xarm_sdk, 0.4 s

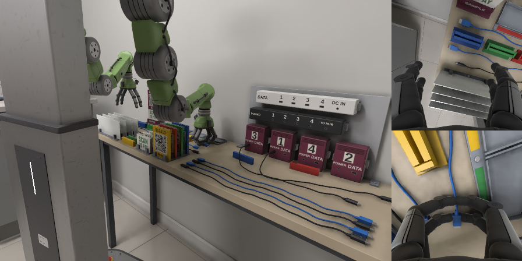R 506 -179 -4, -1 -2 -100, 84 -54 0, 0, tips 18 -6 128, 18 3 129, -18 14 129, -18 -14 130. L 560 342 143, 2 1 -100, 1 -100 -1, 126, tips 18 74 147, 18 -74 147, -18 -74 147, -18 74 147. Base. Camera -489 -654 367, 86 45 -26, 47 -88 2
right.set_servo_cartesian([506.2, -179.5, -3.8, 179.8, 1.0, 57.4])
right.set_gripper_position(0)
right.move_thumb(18.3, -5.8, 128.5)
right.move_index(18.4, 3.5, 128.6)
right.move_middle(-18.4, 13.7, 128.8)
right.move_ring(-18.4, -14.4, 129.7)
left.set_servo_cartesian([559.5, 342.1, 142.7, -179.5, -1.3, 0.7])
left.set_gripper_position(850)
left.move_thumb(18.4, 74.0, 146.6)
left.move_index(18.4, -74.1, 146.5)
left.move_middle(-18.4, -74.1, 146.5)
left.move_ring(-18.4, 74.1, 146.5)
base.move(0.0, 0.0, 0.0)

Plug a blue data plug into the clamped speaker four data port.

right.set_servo_cartesian([504.7, -183.4, 18.0, 179.8, 1.0, 57.9])
right.move_thumb(18.4, 11.9, 113.8)
right.move_index(18.4, -23.8, 104.6)
right.move_middle(-18.4, -14.6, 107.2)
right.move_ring(-18.4, 15.7, 106.7)
left.set_servo_cartesian([559.5, 342.0, 142.8, -179.4, -1.2, 0.7])
base.move(0.1, -0.1, 0.0)
